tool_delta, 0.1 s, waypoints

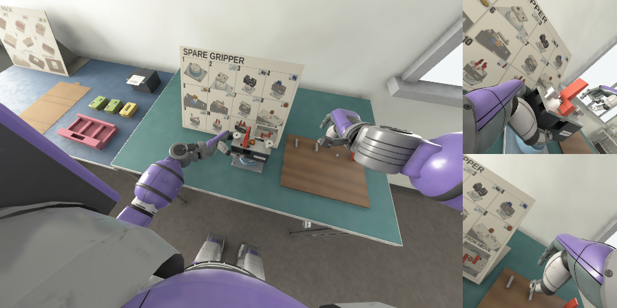R 285 394 293, 1 96 27, 28 -26 92, 20, tips 15 22 124, 15 71 126, 6 43 74, -10 40 66. L 48 482 292, 94 19 -29, -29 0 -96, 50, tips 16 -14 124, 22 -79 126, 4 -79 125, -12 -79 121. Base. Head 15 61. Camera 1402, 0 87 48, 100 0 0

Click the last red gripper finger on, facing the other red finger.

R393525520519496498501t500500500i500500500m501500500r500501499 L499501500500500500486t500463490i499522495m499511497r500505500 B500500500 E500498
